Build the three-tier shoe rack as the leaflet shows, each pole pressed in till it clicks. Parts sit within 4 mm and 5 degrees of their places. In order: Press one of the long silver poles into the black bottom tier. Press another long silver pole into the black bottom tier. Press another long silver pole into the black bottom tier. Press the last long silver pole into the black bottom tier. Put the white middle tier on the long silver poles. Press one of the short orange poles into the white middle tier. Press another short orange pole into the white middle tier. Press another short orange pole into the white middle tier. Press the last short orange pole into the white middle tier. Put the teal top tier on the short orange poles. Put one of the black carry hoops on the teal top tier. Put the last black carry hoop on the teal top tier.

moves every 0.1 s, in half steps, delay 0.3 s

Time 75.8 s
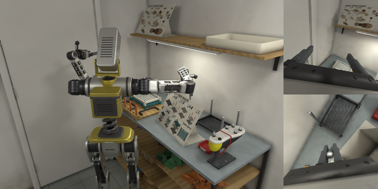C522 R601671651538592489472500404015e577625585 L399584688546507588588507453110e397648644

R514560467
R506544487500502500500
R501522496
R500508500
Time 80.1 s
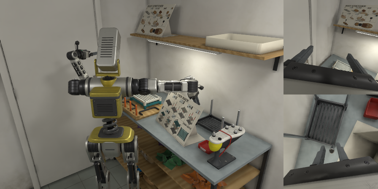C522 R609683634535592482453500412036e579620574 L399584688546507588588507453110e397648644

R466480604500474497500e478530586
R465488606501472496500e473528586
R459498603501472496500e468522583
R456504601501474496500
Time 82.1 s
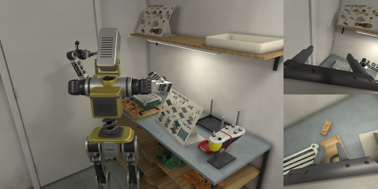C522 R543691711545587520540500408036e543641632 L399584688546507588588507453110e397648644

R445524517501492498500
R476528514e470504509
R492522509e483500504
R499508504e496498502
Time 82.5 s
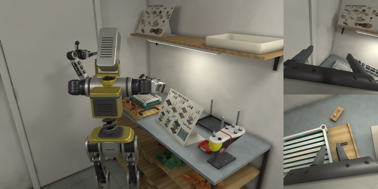C522 R521696716542587527554500416036e529644637 L399584688546507588588507453110e397648644

R502502501
hold
hold
hold
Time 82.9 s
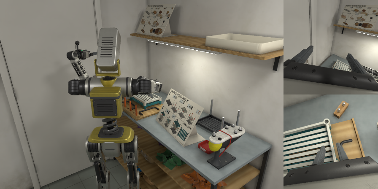C522 R519699718542586527555500416036e527644638 L399584688546507588588507453110e397648644

R506512502
R513524506
R518536510
R520538511
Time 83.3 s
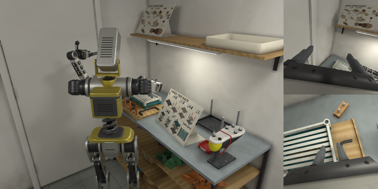C522 R520700718542586527555500416036e527645638 L399584688546507588588507453110e397648644

R517534511
R512526510
R506516505
hold
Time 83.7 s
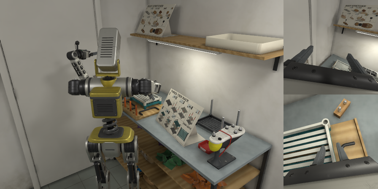C522 R523707720542586527555500416036e524646638 L399584688546507588588507453110e397648644

hold
R500498500500500500464
hold
hold
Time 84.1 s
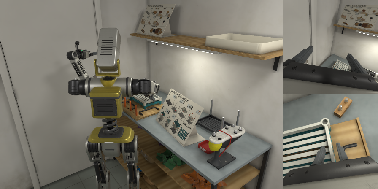C522 R524710721542586527555500416036e522647638 L399584688546507588588507453110e397648644

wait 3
R501478498
R503452497
R512424489
R523410472
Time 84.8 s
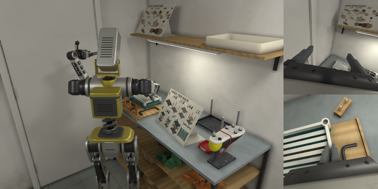C522 R524709721542586527555500416010e523647638 L399584688546507588588507453110e397648644

R537408455502500501500e589474470
R543416442e591472461
R548424433e587476455
R546426429e579476451
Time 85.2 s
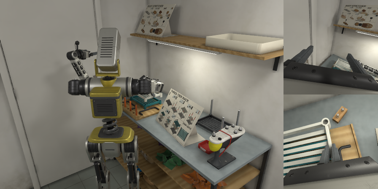C522 R527696718542586527555499416010e532643637 L399584688546507588588507453110e397648644

R545426426e573474449
R544426425502502501500e567472447
R544428425
R545426426
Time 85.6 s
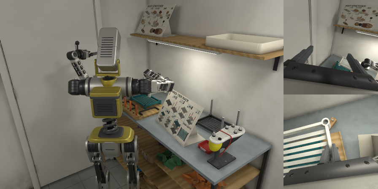C522 R536679704542586528555500417010e550638627 L399584688546507588588507453110e397648644

R550426430
R558428436
R572434450
R586442465
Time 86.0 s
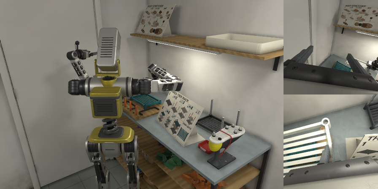C522 R546664688542586528555500417010e563632616 L399584688546507588588507453110e397648644

R598454482
R604466493
R609478494
R610488487
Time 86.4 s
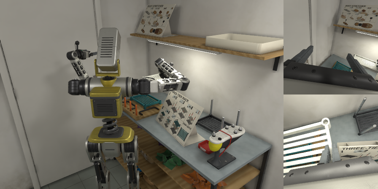C522 R560650677542587527555500417010e571626603 L399584688546507588588507453110e397648644

R605496467
R599500452
R591504437
R583510428
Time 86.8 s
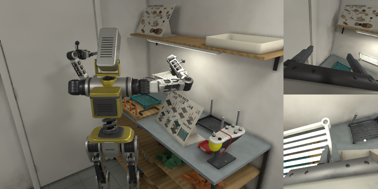C522 R586645674542587527555500416010e576622591 L399584688546507588588507453110e397648644

R578512421
R575514419
R573516418502502501500e496472417
R573518418
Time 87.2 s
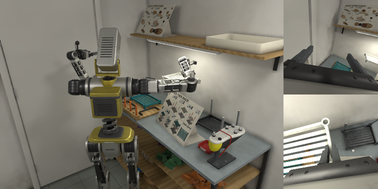C522 R603646662542587528555500416010e579619578 L399584688546507588588507453110e397648644

R573520418
R573524418
R572524419
R573522420
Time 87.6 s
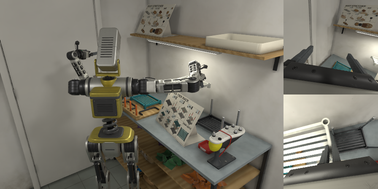C522 R619650645542587528555501416010e578613561 L399584688546507588588507453110e397648644

R573522418
R573522418
R571522416
R569524417
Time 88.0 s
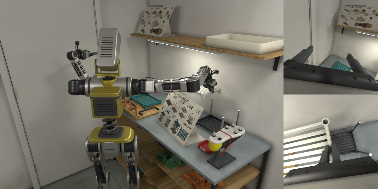C522 R635655627542587528555500416010e575609550 L399584688546507588588507453110e397648644

R567528418
R564534423
R548544441
R532546461
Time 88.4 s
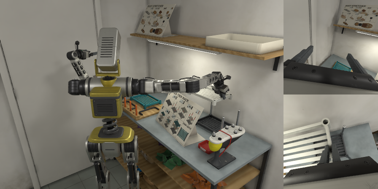C522 R652661607542587528555501416010e574610546 L399584688546507588588507453110e397648644

R515534481
R504518493502500501500
R498506499
R497502500
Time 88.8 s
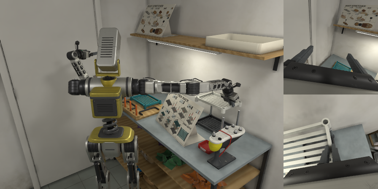C522 R661669596542587528554500416010e575613547 L399584688546507588588507453110e397648644

hold
hold
R500498500
hold
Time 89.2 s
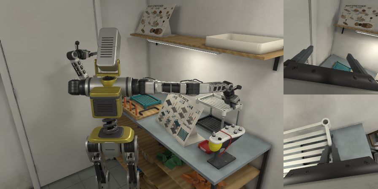C522 R661672596541587528555501416010e575614548 L399584688546507588588507453110e397648644

hold
R500502500504500501500
R499506502
R499510502
R499510502503498503500
R499510502
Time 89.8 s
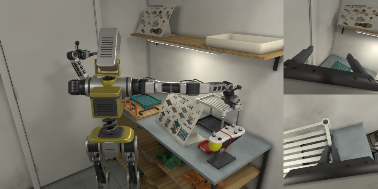C522 R661672596541587528555501416010e575614548 L399584688546507588588507453110e397648644

R499508502
R499508502
R498508499
R498510499
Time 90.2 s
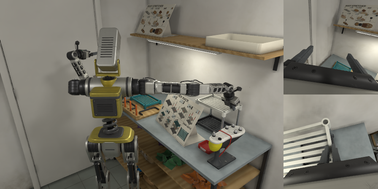C522 R661675596541586530555503417010e575615548 L399584688546507588588507453110e397648644

R500510500
R499508502500500500500
R499508502
R498510499
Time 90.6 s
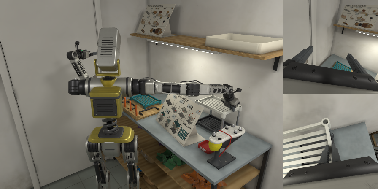C522 R661677596541586530555503417010e575616548 L399584688546507588588507453110e397648644

R500508500
hold
hold
hold
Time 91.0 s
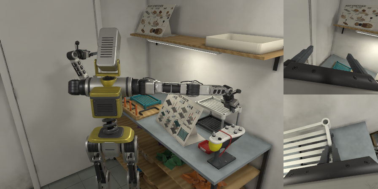C522 R661680596541586529555502417010e575616549 L399584688546507588588507453110e397648644

R500500500500500500526
hold
hold
hold
R493490496
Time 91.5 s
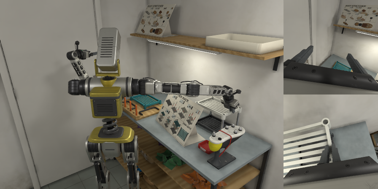C522 R661680596541586529555502417011e575616549 L399584688546507588588507453110e397648644

R485472490
R468454492500500500506e483484455
R446448502500498500500e473472444
R427450520500496500500e472464449
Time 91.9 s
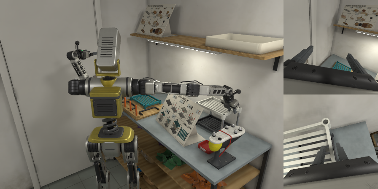C522 R661679596541586529555502417036e575616548 L399584688546507588588507453110e397648644

R413458537500492500500e473464457
R404464550500486500500e477472465
R402470556500482500500
R402472559500480500500
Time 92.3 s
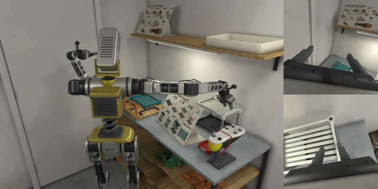C522 R650669596541586530556502417042e570610538 L399584688546507588588507453110e397648644

R402474559499478502500
R404474560500478503500
R404474560502478501500
R402474562500478500500
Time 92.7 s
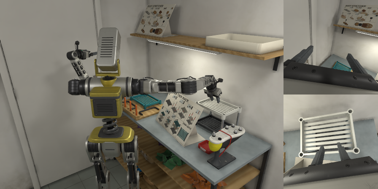C522 R627661609537586535567501426042e566604531 L399584688546507588588507453110e397648644

R403476565500478500500
R403478565499478502500e517506524
R404480563499480502500e521514531
R405482565500480500500e524510538
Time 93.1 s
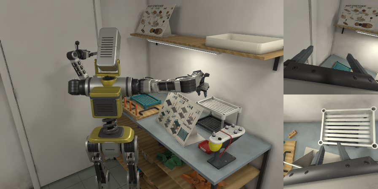C522 R607655622531586540578501437042e566602533 L399584688546507588588507453110e397648644

R403486565502478501500e524508546
R401492564502478501500e527514556
R402496562500478500500e529524568
R402502562500478500500
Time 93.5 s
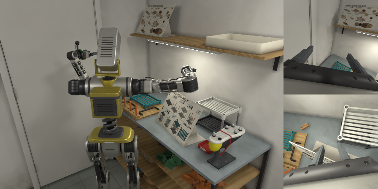C522 R589651634526586544585501448042e570603539 L399584688546507588588507453110e397648644

R402508562500478500500
R401514561500480500500
R400518558500480500500
R400524555500478500500
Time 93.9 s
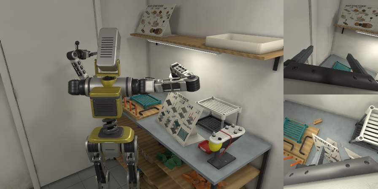C522 R565651649518586548593501464042e577610557 L399584688546507588588507453110e397648644

R400528555500478500500
R400530552500480500500
R400534549500480500500
R399534547500478500500e469544594
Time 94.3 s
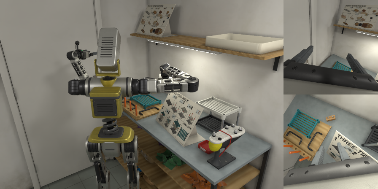C522 R546654660511586549597500477042e579618574 L399584688546507588588507453110e397648644

R399534544500478500500
R398534543500478500500
R396536541500480500500
R397536540500480500500
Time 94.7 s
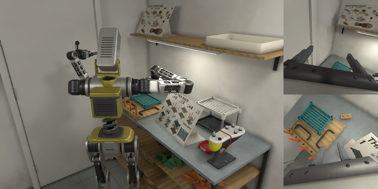C522 R522662673503587550600500494042e572631600 L399584688546507588588507454110e397648644

R397534540502478501500
R397536540502478501500
R396536538500478500500e432522561
R397536540500480500500e429518555
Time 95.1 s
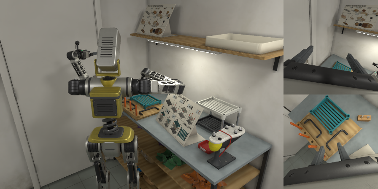C522 R503669680496587550600500508042e563638614 L399584688546507588588507454110e397648644

R399536541500482500500e425518550
R405544543502484501500e424520541
R413550545502488501500
R432552542500492500500
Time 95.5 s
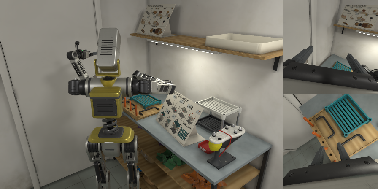C522 R481676689488587548597500523042e548643627 L399584688546507588588507454110e397648644

R456550534
R481536523
R495518512
R501506506
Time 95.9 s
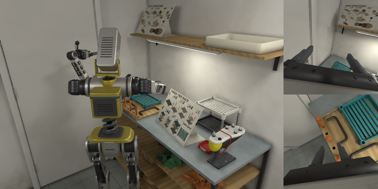C522 R462687698484587547595500532042e532647635 L399584688546507588588507454110e397648644

hold
hold
hold
R498518509
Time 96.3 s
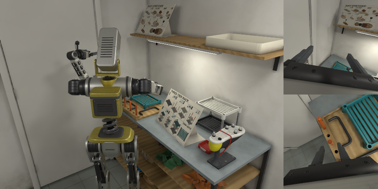C522 R460692702484587547595500532042e528649635 L399584688546507588588507453110e397648644

R495536519
R491550526
R491552529
R491548526
R492538522
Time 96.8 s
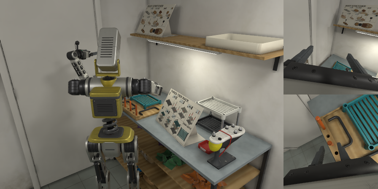C522 R459695704484587547595500532042e526651635 L399584688546507588588507453110e397648644

R495522512
hold
hold
R502498501503500500460
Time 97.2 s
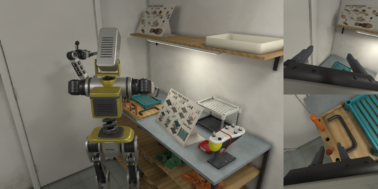C522 R457706709484587547595500532042e520653636 L399584688546507588588507453110e397648644

R502500501503500500460
R500500500500500500476
hold
hold
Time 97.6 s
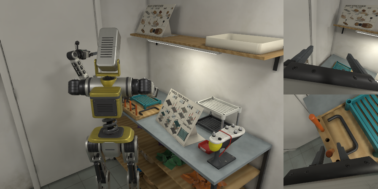C522 R457706710484587547595500532024e520654636 L399584688546507588588507453110e397648644

hold
R500478500
R502456501
R508438499e518470510
R519436495e528470507
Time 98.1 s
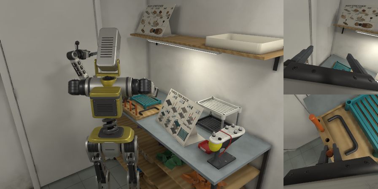C522 R457706710484587547595500532015e520654636 L399584688546507588588507453110e397648644

R549438491500504500500e549474497
R575446484500508500500e568480486
R596450481500514500500
R603456479498518499500
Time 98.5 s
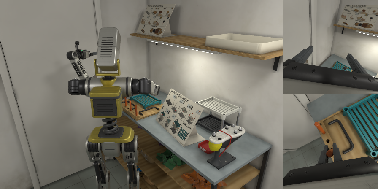C522 R460693709484586548595500532015e526648637 L399584688546507588588507453110e397648644

R607458480498522499500
R609460478500524500500
R609460478500526500500
R609460478499524502500e563472458
